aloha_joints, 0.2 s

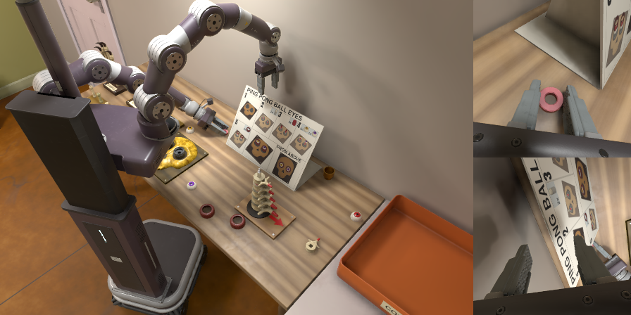R joints 40 28 23 73 0 55 -91, 414 -490 289, -1 0 -100, -78 63 1, 57. L joints -38 81 38 25 97 40 45, 426 -284 18, 0 -82 -58, -100 0 0, 32. Torso joints 788. Base. Camera -739 -715 1093, 67 22 -71, 26 -96 -5
[-0.671, 1.418, 0.662, 0.435, 1.688, 0.699, 0.790, 0.34, 0.702, 0.496, 0.406, 1.281, -0.004, 0.962, -1.587, 0.61, 0.788, 0.000, 0.000, 0.000]

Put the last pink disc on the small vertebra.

[-0.671, 1.401, 0.668, 0.446, 1.683, 0.699, 0.795, 0.29, 0.702, 0.496, 0.406, 1.281, -0.004, 0.963, -1.588, 0.61, 0.788, 0.000, 0.000, 0.000]
